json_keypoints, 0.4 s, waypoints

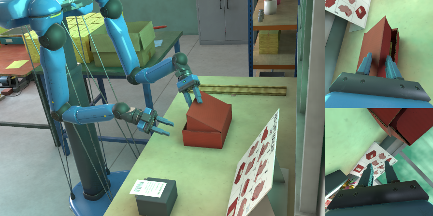R 545 -175 140, 96 7 -28, 11 81 58, 34. L 568 50 145, 51 -51 -69, -84 -12 -53, 40. Base. Camera 1198 -1287 925, -46 76 -47, 88 45 -12
{"right": {"points": [430.0, -183.6, 173.6, 541.8, -197.0, 124.0, 547.7, -153.2, 155.1]}, "left": {"points": [506.9, 111.1, 227.9, 542.5, 46.2, 128.7, 593.2, 53.5, 160.4]}, "base": [0.0, 0.0, 0.000]}

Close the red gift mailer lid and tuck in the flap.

{"right": {"points": [419.4, -290.7, 170.5, 524.3, -297.1, 106.5, 537.7, -265.3, 148.0]}, "left": {"points": [518.9, 112.4, 215.9, 526.6, 44.1, 111.4, 592.7, 54.0, 133.5]}, "base": [0.0, -0.1, 0.000]}
